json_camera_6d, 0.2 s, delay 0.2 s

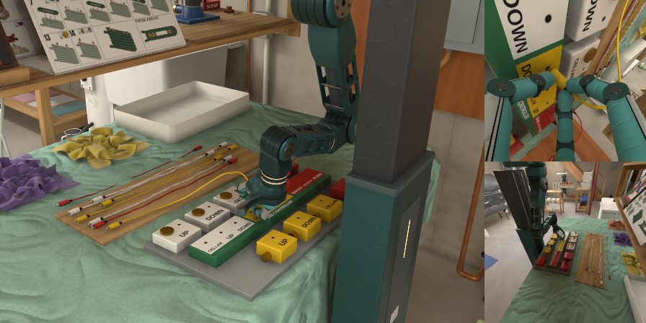R 26 95 1403, -30 29 91, -23 -95 23, 12, tips 0 -23 152, 9 5 149, -8 5 150. Base. Camera 1549, 2 -91 -42
{"arm": {"position": [0.026, 0.095, 1.403], "rotation": [-0.927, 0.139, -0.348, -0.227, -0.948, 0.226], "gripper": 0.012, "thumb": [0.000, -0.023, 0.152], "index": [0.009, 0.005, 0.149], "middle": [-0.008, 0.005, 0.150]}, "base": [0.000, 0.000, 0.000]}

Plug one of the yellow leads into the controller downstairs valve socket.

{"arm": {"position": [0.025, 0.108, 1.411], "rotation": [-0.927, 0.139, -0.348, -0.227, -0.947, 0.226], "gripper": 0.000, "thumb": [0.000, -0.023, 0.152], "index": [-0.004, -0.002, 0.141], "middle": [0.004, -0.002, 0.141]}, "base": [0.000, 0.000, 0.000]}
